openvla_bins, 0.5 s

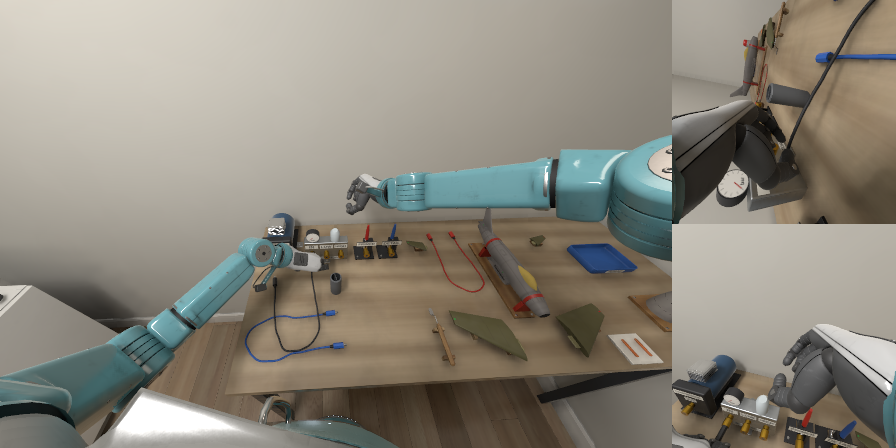R 30 -54 607, -57 48 67, 7 -78 62, 8, tips 18 31 106, 18 64 107, 6 43 74. L -72 136 714, 8 27 96, -100 -1 9, 6, tips 17 -32 107, 18 -62 107, 6 -43 71. Base. Head 12 44. Camera 641, 0 -72 -70

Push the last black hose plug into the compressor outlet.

183 136 112 116 167 85 21 128 128 128 128 128 128 128 128 128 84 126 90 155 104 108 24 129 128 128 128 130 128 128 128 130 128 128 128 128 128
